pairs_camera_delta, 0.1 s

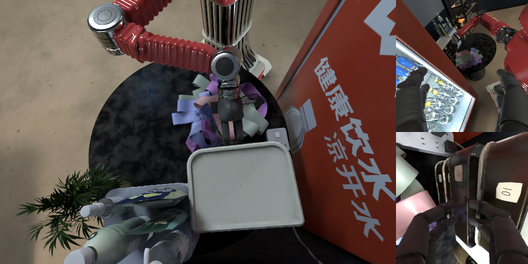R 105 27 619, 14 84 52, -2 53 -85, 23, tips 18 -19 146, 18 20 146, -18 20 146, -18 -19 146. L 422 -634 346, -48 75 45, -44 -66 61, 126, tips 18 74 147, 18 -74 147, -18 -74 147, -18 74 147. Camera 1557, -12 -26 -96

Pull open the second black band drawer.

R: position x=+0 y=-4 z=+17 rotation rx=+1.4 ry=-0.3 rz=-0.1 grip=-1 thumb thumb_x=+0 thumb_y=+0 thumb_z=+0 index index_x=+0 index_y=-1 index_z=+0 middle middle_x=+0 middle_y=-1 middle_z=+0 ring ring_x=+0 ring_y=+0 ring_z=+0 | L: position x=+0 y=+0 z=+0
